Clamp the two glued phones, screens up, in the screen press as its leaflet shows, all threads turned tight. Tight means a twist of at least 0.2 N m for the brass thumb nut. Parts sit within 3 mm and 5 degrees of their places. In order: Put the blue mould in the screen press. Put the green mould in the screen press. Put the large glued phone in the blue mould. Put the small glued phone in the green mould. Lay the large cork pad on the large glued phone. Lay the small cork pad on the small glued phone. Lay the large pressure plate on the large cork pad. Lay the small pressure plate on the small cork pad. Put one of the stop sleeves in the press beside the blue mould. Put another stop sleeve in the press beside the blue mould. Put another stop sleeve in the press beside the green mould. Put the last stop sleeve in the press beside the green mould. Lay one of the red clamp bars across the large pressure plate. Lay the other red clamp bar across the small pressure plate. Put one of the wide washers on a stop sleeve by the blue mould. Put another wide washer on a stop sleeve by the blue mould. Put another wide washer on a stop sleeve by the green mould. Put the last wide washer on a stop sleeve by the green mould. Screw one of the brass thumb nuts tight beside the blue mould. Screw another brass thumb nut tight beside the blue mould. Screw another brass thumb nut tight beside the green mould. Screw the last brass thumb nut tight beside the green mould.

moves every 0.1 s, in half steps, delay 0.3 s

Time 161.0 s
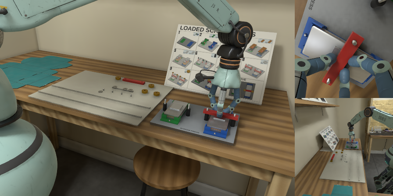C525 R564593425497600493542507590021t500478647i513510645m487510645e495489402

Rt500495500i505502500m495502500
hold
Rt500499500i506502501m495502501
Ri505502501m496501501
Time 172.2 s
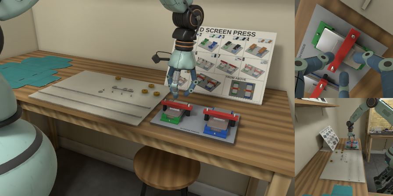C525 R529584441495600494542507591037t500473647i522514646m477513647e476466409

Rt500497501i503501502m497501501
Rt500484505i515508505m486508504
Rt500464505i532518505m469518505
Rt500455501i542524500m459524500
Rt500461496i536521496m464521496
Rt500476494
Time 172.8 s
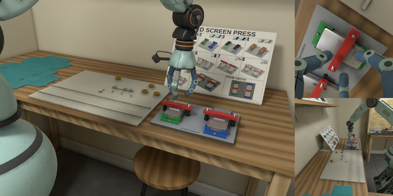C525 R529584441495600494542508591053t500465650i529517649m471517649e476466409

hold
hold
hold
hold
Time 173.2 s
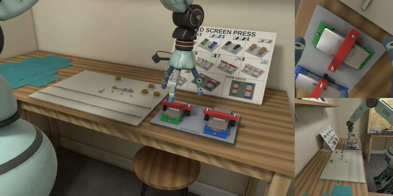C525 R529584441495600494542508591142t500420647i569540648m431540648e476466409

hold
R486486512502510501500t500513501i490494500m510494500
R472474527503518499500
R454480546502520497500t500512500m509495499
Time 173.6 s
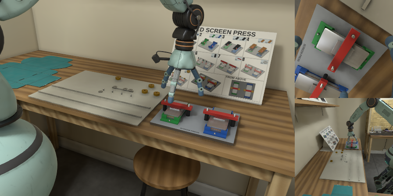C525 R529584441495600494542508591142t500418646i571541647m430541647e476466409

R438492564502520497500t500507499i493495499m508495499
R428500572503520499500t500505499i492495499m509495499
R425502577503520499500t500505500i491495499m510494500
R421510579501522498500t500505500i491495500m511494500
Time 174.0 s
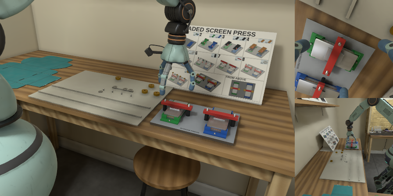C525 R522580448496600496553506585123t500431647i560535647m440535647e472463411

R423518576501522498500t500507500i490494500m511494500
R425530572503520499500t500508500i489494500m511494500
R429540570504520498500t500508500i490494500m510494498
R434548566502520497500t500508500i490494496m510494493
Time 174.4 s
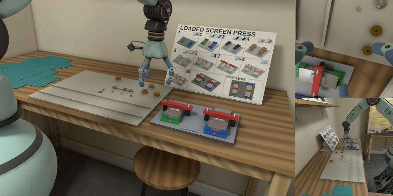C525 R506582465497600497566504575102t500438647i550529647m452528647e464462418

R440548558501520498500t500508500i490494492m510494490
R452540547503520499500t500508500i489494488m511493488
R463530535503520499500t500511495i490494489m510494492
R480516518501512498500t500512492i490494493m510494495
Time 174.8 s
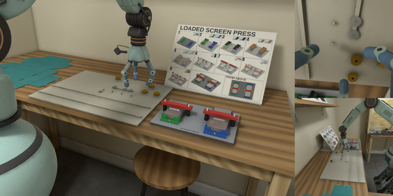C525 R491591480499600498576502564075t500447647i538522645m465521643e458467428

R494506505501504498500t500512490i491495497m509495499
Rt500513490i495497499m505497499
Rt500510493i495497500m503498500
Rt500508496
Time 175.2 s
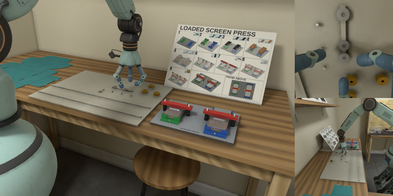C525 R485596487500600499583500555048t500461641i525514633m477513633e455473433

Rt500505499
Rt500505500m501500500
Rt500505500
Rt500499499i497498499m503499499
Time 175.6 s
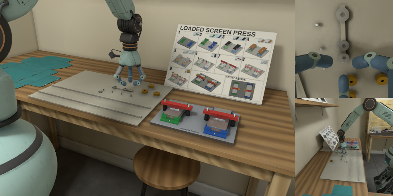C525 R485596487500600500583500555032t500473633i520511633m481511633e454472433

Rt500502500i499500500m501500500
Rm499500500
Ri501501500m499500500
hold
hold
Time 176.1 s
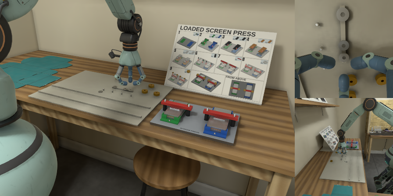C525 R485596487500600500583500555027t500476632i518510632m483510632e455472433

R500514500
R500532500
R500536500
R500530500
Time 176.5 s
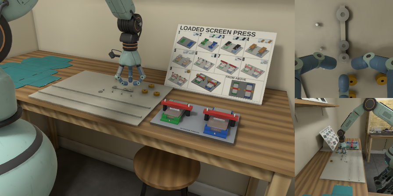C525 R485596487500600500583500555027t500479633i518511633m482511632e455472433

R500518500
hold
hold
Rt500505500i496497500m504498500
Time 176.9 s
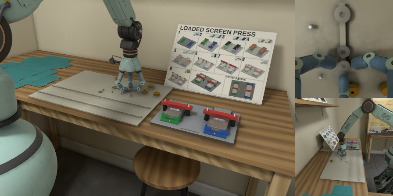C525 R485603487500600500583500555027t500479633i519511633m482511632e456476435

hold
Rt500505500i496497500m504498500
Rt500504500i495498500m504498500
Rt500504500i495498500m500500501
Rt500504500i495498500m499500500
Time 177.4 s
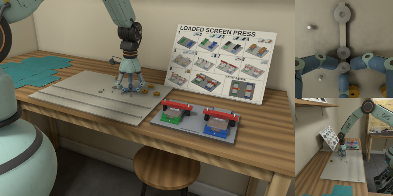C525 R485603487500600500583500555021t500482633i516509633m484509632e456477436

Rt500500499i499499499m502499499
Rt500501498i497497497m505497497
Rt500501498
R500496500i498498499
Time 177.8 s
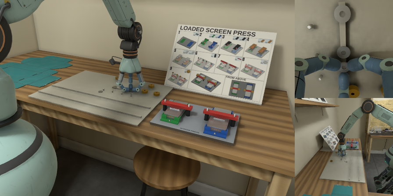C525 R485603487500600500583500555015t500486633i512508633m485509633e456477436

R499488502m504498498
R499480502m503498498
R500476500i498499498
R500470500
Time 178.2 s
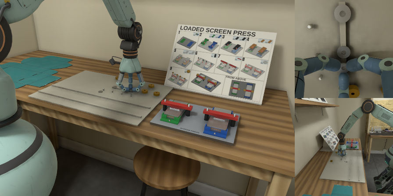C525 R485603487500600500583500555014t500485632i512506632m486508633e456477435

R500468500
R500478500
hold
hold
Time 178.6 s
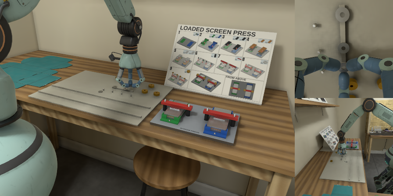C525 R485598487500600500583500555014t500485632i512506632m486508633e455473434

hold
R523490482500512500500
R548480463500526500500m502497498
R566472451500530500500
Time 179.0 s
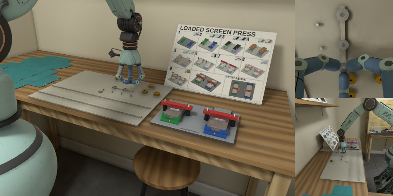C525 R485595487500600500583500555014t500485632i512506632m486508633e454472433

R575468445500530500500
R581470439500530500500
R584476439498530499500
R582484438498530499500
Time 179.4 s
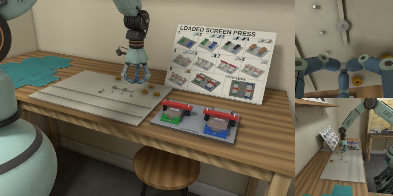C525 R493591480500600500591500543014t500485632i512506632m486508633e458469428

R585490437498532499500
R585496437498530499500
R586500436498530499500
R583500436500530500500
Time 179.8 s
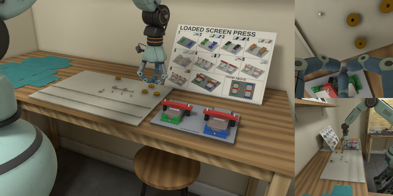C525 R511586467500600500598500521014t500485632i512506632m485507633e465466420

R583500436500530500500
R583500436498530499500
R585500437498530499500
R585500437498530499500
